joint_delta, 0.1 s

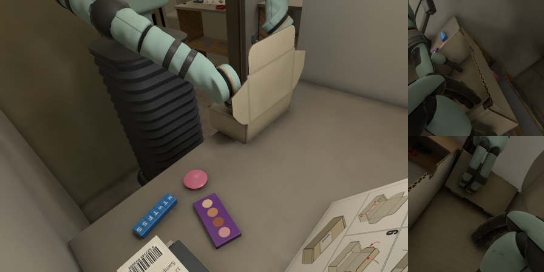R joints 75 7 -111 30 -32 48 96, 513 37 854, -15 4 -99, 24 97 0, 52, tips 13 6 104, 18 71 105, 4 70 103. L joints 65 53 -92 86 119 -34 -39, 456 164 882, -1 5 -100, -25 97 5, 44, tips 13 -16 105, 18 -71 105, 4 -76 106. Torso joints 356. Base. Camera 898 -399 1286, -63 44 -63, 65 75 -12

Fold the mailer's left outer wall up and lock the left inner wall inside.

R483480500458497523480499t499502500m499502502 L493496504490504497491497t500497500i500500500m500501500 B500500500
